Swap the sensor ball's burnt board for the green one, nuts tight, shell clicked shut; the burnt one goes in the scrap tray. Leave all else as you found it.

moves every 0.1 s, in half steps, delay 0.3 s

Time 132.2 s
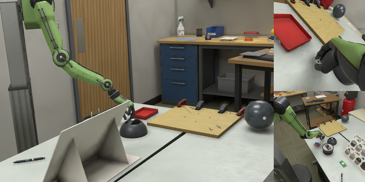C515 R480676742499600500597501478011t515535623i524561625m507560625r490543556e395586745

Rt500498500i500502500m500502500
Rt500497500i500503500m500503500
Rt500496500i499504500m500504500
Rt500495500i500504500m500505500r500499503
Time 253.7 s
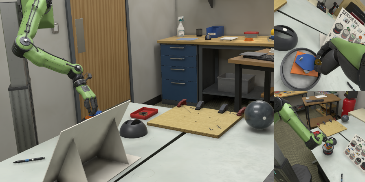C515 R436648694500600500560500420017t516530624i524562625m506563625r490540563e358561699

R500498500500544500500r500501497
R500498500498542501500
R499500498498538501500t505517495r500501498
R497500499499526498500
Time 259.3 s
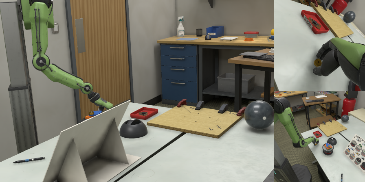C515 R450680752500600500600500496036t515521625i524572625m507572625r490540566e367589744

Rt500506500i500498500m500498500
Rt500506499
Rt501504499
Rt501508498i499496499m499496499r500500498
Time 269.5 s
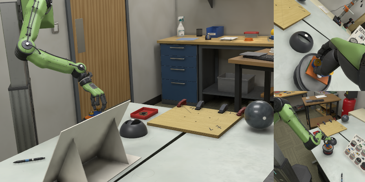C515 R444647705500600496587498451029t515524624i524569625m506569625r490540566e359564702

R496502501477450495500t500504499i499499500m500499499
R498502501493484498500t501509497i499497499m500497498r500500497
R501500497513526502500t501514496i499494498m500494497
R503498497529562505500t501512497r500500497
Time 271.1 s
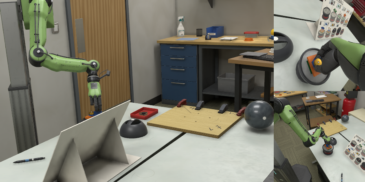C515 R444648705499600505500505400016t514530624i524562625m506561624r490542557e373578717

R499498498487550492500t501503499i500499499m500499499
R499498498492522496500t500499500i500501500m500500499r500499501
Rt500498500i500502500m500502500
Rt501497500i500503500m500503500
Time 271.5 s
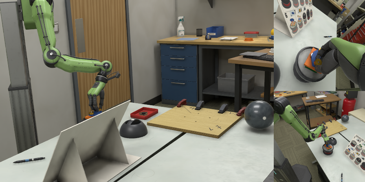C515 R444648705503600494436498423017t513530624i524563625m506562625r490543556e388581726

R501500497500500500500t501496500i500505500m500504500
Rt502496500m500505500r500499504
Rt502497500r500499505
R500500500506480504500t502499500i500502500m501503501r500499506
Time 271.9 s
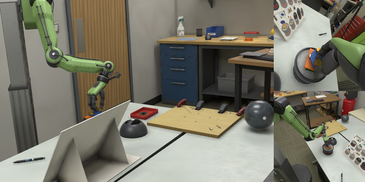C515 R444647705504599491429496430022t512527624i524565625m506563624r490542557e389581727

R500500500516448509500r500500505
R499500498519420510500r500500504
R501500497518406509500m500501500
R501500497511398502500
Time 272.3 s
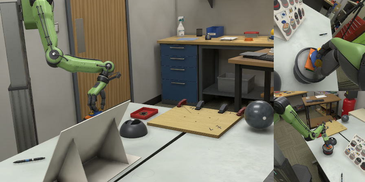C515 R444647705503600492432497426030t514523624i524569625m506568625r490540562e389581727

R500500500506392494500
R499500503503388490500
R499500504497384492500
R499500504492384494500
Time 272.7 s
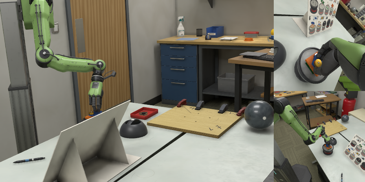C515 R444647705498600505491504400031t515523624i524570625m506570625r490540566e376579719

R499502504486386496500i500501500
R500502506478390499500t500505500i500493500m500495500
R498500505471396497500i500491500
R496500506467404497500i500496500m500495500
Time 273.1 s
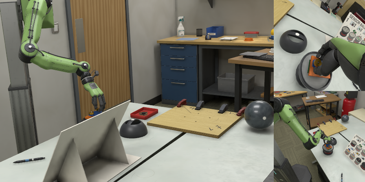C515 R444647705499600501569502427031t515523624i524570625m506570625r490540566e361568706

R496502506464416496500t500504500i500497500m500495500
R497502503473440495500i500501500
R496502501486470496500t500503499i500499500m500499499
R499500498504508501500t501508498i499496499m500497498r500500498
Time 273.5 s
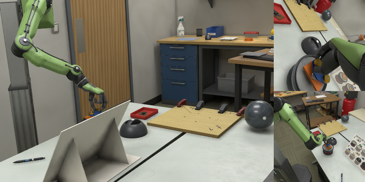C515 R444647706508598480600493505021t515528624i524564625m506565625r490540566e357560699

R503500497523548505500t501512496i499493498m500495497r500500497
R505498496534578505500t501511497m500494497
R504498494535592503500t501507499i499494499m500495499r500500497
R504498494532600501500r500500497
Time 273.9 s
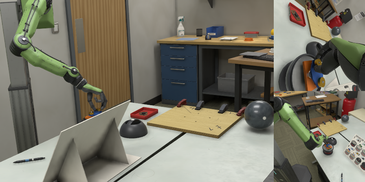C515 R444647706513596474597493521019t515530624i524564625m506564625r490540565e356559698

R502498495526608501500t501508498
R501500496520614502500r500500497
R501500497512616504500t502511497i499494498
R501498497505616507500t503512497i499493498m499495498r500501497
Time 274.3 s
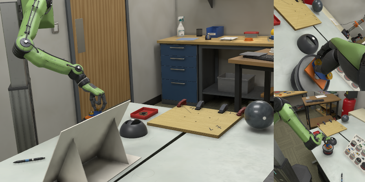C515 R444647705501600495591497458018t514530624i524563625m507563625r490541561e359564702

R499498498500614511500t503513496
R500498500494610508500r500501498
R501498502490604501500r500501499
R499498503485596495500r500501499
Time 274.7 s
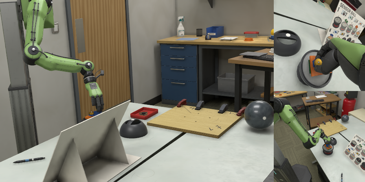C515 R444648705500600505528505404017t514529624i524562625m506562625r490541558e368575713

R497498503481588490500m500496499r500501499
R499498503484564491500t501506499i499497499m500498499
R498498501490532495500t500499500i500500499m500500499r500499501
R499498498503490501500t500498500i500501500m500501500r500499501
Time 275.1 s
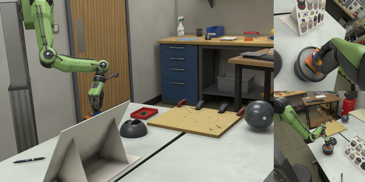C515 R444648705502600498446499416017t515530624i524563625m506562625r490542556e387581726

R501498496514450510500t500497500i500503500m500503500
R500498494519422510500t500496500i500504500m500504500
R501500497516406509500t500496500i500505500m500505500r500499503
R501500497511398502500m500504500r500499505
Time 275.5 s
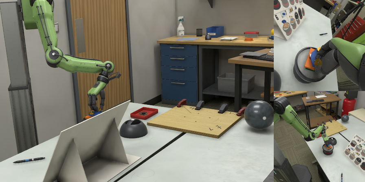C515 R444647705503600494436498423021t514528624i524564625m506563625r490542556e387581726

R500500500507392495500t501499500m500503501r500499506
R499500503503386490500r500499506
R499500504499384492500
R499500504492384494500i499500500r500500503
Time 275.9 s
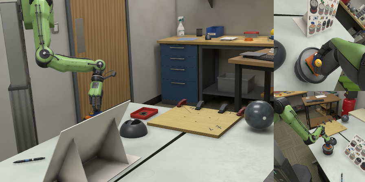C515 R444647705498600504491504400029t514524624i524569625m506568625r490541559e376579719

R499502504486384496500i499499500m501499500
R500502506480390497500t500504500i500495500m501495500
R498502507471396497500i500495500
R496502506467406497500t500504500i500495500m500495500
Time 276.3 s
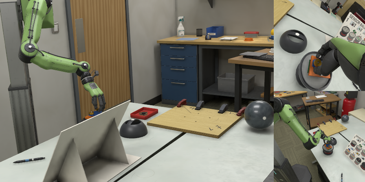C515 R444647705499600501569502428031t515524624i524569625m506570625r490540565e361568706

R495500504464416496500t500504500i500496500m500496500
R496502501471440495500m500499500
R498502501484470497500t500501500m500498499
R500500500504510501500t500506498i499495498m500496498r500500498
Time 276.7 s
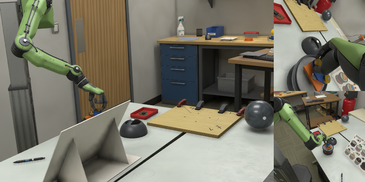C515 R444647706506598483600493497022t515528624i524564625m507565626r490540566e357561699

R503500497525548504500t501511497i499493498m499493497r500500497
R504500494536576504500t501512497m499492497
R502498493537592502500t502507498i499496498m500495498r500500497
R502498495530602502500i499495498r500500497
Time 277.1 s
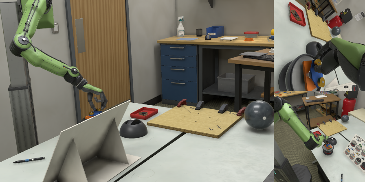C515 R444647706513596474597493521019t515529624i524563626m507564626r490540566e357560699

R502498495524608502500
R501498496518612502500t501508498r500500497
R499498498511616502500t501510497i498493498
R501498497505616507500t501512497m499496499r500501497
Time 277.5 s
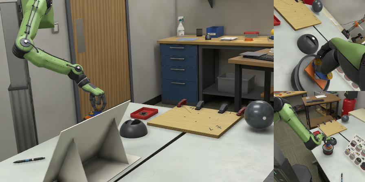C515 R444648705500600497586499448018t515530624i524563625m506562625r490540561e360566704

R502498499500614511500
R500498500494610508500r500501498
R498498501490604501500r500501499
R497498503485596495500
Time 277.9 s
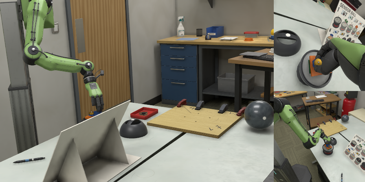C515 R444648705499600505528505404018t515529624i524562625m506562624r490541558e367575713

R497498503481588490500r500501499
R497498503484564491500t501505499i499497499m500498499
R498498501490532495500t500499500i500500499m500500499r500499500
R499498498503490501500t500498500i500501500m500502500r500499501
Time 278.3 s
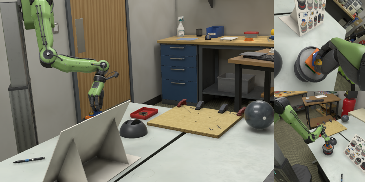C515 R444648705501600500453500412017t515530624i524563625m506562625r490542556e384581724

R501498496513450508500t500497500i500503500m500503500
R501498496519422510500t500496500i500504500m500504500
R501500497516406509500
R501500497511396502500i500503500m500504500r500499503
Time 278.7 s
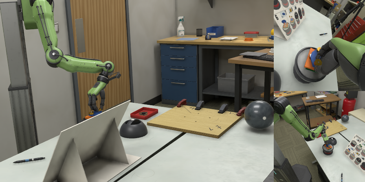C515 R444648705503600493433497426020t514528624i524564625m506563624r490542556e389581727

R500500500507392495500r500499505
R499500503503388490500t501499500r500499506
R499500503499384492500r500500506
R499500504492382494500i500501500r500500504
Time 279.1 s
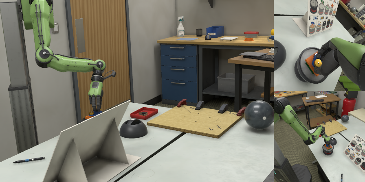C515 R444647705498600504492504400028t514525624i524568625m506567625r490541557e376579719

R499502504486384496500r500500503
R500502506478390497500t500504500i500496500m501496500
R498500507471398497500i500496500
R498500505467406497500i500496500
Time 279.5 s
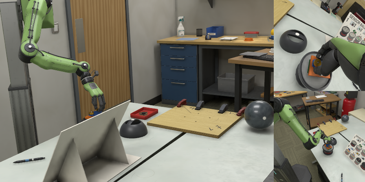C515 R444647705499600501569502428030t515524624i524569625m506569625r490540565e361568706

R495502504464414496500t500503500i500496500m500496500
R495502504473438495500t500503500i500496500
R496500501486470496500m500501500
R498500501496490499500t499500500i500499500m500499500
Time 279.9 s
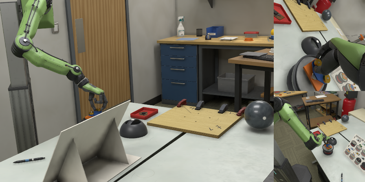C515 R444647706506598482600494497023t515527624i524566625m507565625r490540566e357561699

Rt500505499i499498499m500496499r500500499
R500500500t500508498i499496499m499494498r500500497
hold
Rt500508498i500495499m500494498r500500497
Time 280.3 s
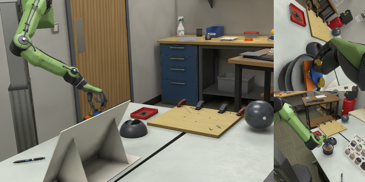C515 R444647706515595473596493527020t515529624i524564625m507566625r490540566e356559698

R504500499509520501500r500500497
R504500494525552504500r500500497
R506498494534578505500t501508498i499496499r500500497
R504500492535590503500
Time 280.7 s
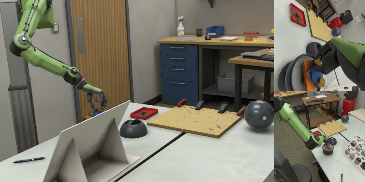C515 R444647706514595473596493525018t515530624i524563625m506564625r490540563e356559698

R504500492532600501500r500501497
R502500493526608501500
R502498495518614502500
R501498496512616504500t501510497i499495498r500501498
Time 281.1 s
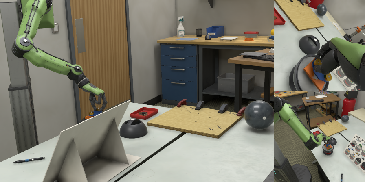C515 R444648705502600493594496467018t515530624i524563625m507563625r490540559e358562700

R501500496505616507500t502512497i499494498
R501500497500614511500t502514496m500496499r500501499
R500498500494610508500r500501500
R500498500490604501500
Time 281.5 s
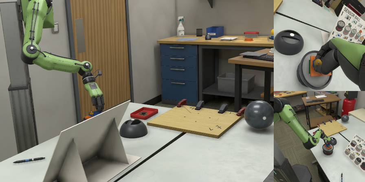C515 R444648705500600505538505408018t515529624i524562625m506562624r490542556e364572709

R498498501485596495500
R498498501481586490500t503513496
R498498501484562491500t501506498i499497499m500498499
R498498501490532495500t500499500i500500499m500500499
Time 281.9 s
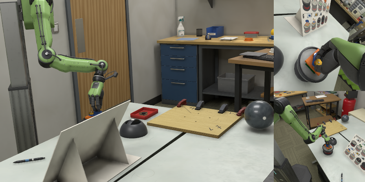C515 R444648705500600501460501408017t514530624i524562625m507562625r490543556e381580722

R499498496503490501500t500498500i500501500m500501500
R501500496513450508500t500497500i500503500m500503500
R502500493519422510500t500496500i500504500m500504500
R501500496516406509500i500504500m500504500
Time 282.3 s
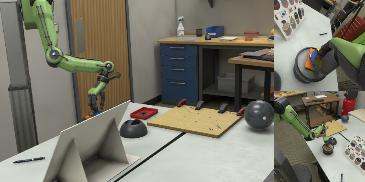C515 R444647705504600493433497426020t514528624i524564625m507564625r490543556e389581727

R499500498511398502500
R498500501507392495500t500499500
R499500503501388491500
R499500504497384492500i500501500m500501500r500498504
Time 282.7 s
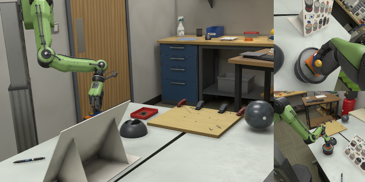C515 R444647704498600504482503402028t514525624i524567625m507568625r490543556e380580721

R501500504492384494500t501500500r500497506
R500500506486384496500i499501500m500500501r500498508
R500502506478390499500t501504500i499496500m500496500r500499506
R498502507471396497500i500496500m500495500r500500504
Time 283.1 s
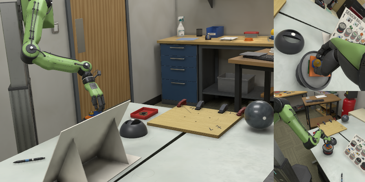C515 R444647705499600502561503421029t514524624i524568625m507569625r490542558e364571709

R496502506469406496500m500494500
R496500506466416495500t500503500i500496500m500496500
R497502503471438495500t500498500m500497500
R496502501484468497500t500502500i499500500m500498499
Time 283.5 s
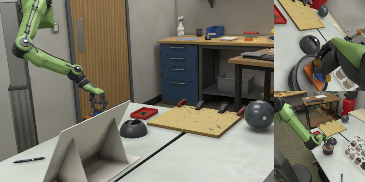C515 R444647705504599485599494488023t515527624i524565625m507565625r490540566e358562700

R499500498504510501500t500507498i499499499m500496498r500500498
R502500495525550504500t501513497i499496498m499494497r500500497
R504498494536576504500i499495498
R504498494537592502500t501507498i500496499m500496498r500500497
